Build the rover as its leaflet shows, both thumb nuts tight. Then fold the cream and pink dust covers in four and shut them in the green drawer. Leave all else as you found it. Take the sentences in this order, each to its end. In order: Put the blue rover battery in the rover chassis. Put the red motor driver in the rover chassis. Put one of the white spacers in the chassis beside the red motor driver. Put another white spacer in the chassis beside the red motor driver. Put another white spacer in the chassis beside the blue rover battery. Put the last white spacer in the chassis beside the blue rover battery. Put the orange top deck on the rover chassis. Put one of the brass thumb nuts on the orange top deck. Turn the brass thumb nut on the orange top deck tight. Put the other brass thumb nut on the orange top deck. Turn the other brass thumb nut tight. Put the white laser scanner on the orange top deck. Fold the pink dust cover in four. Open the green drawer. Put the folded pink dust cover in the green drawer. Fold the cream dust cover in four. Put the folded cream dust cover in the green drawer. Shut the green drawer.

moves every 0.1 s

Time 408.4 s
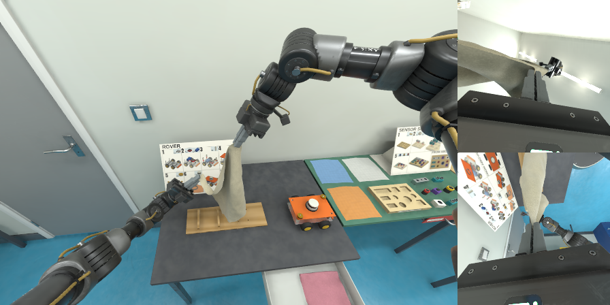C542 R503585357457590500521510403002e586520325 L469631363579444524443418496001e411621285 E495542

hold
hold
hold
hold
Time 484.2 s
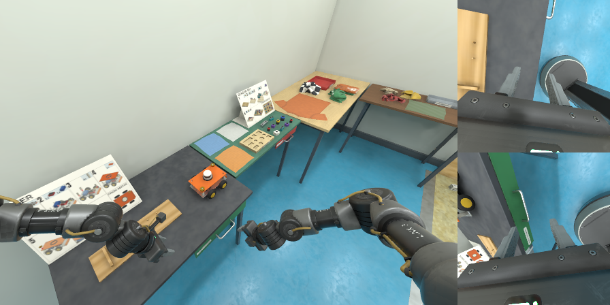C542 R514698333463587534564550442061e595602310 L440673313525594524569500427050e366578289 E495542

hold
hold
hold
hold
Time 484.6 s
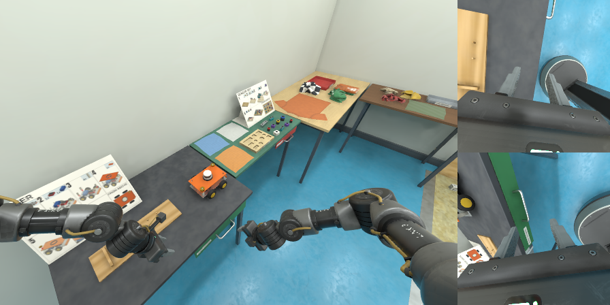C542 R514698333463587534564550442061e595603310 L440673313525594524569500427050e366578289 E495542

done
